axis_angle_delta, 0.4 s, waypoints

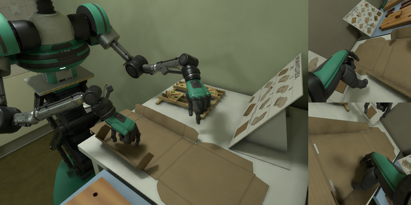R 492 -17 822, -9 -5 -99, 84 54 -10, 47, tips 14 4 123, 15 90 124, 6 43 74, -10 40 66, -21 39 60. L 665 179 903, 19 -16 -97, -75 61 -25, 47, tips 15 -5 123, 15 -89 123, 6 -44 74, -10 -40 66, -21 -39 59. Base. Camera 968 -350 1317, -60 62 -50, 74 67 -4

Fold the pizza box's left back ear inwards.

right position: -0.2 0.1 -1.3; rotation: -0.09 0.09 -0.99 0.5; gripper: 4.7; thumb: 0.0 0.0 0.0; middle: 0.0 0.0 0.0; little: 0.0 0.0 0.0
left position: 3.7 0.4 -0.3; rotation: -0.26 -0.45 0.86 1.1; gripper: 4.7; thumb: 0.0 0.0 0.0; index: 0.0 0.0 0.0; middle: 0.0 0.0 0.0; ring: 0.0 0.0 0.0; little: 0.0 0.0 0.0
base: 0.0 0.0 0.0
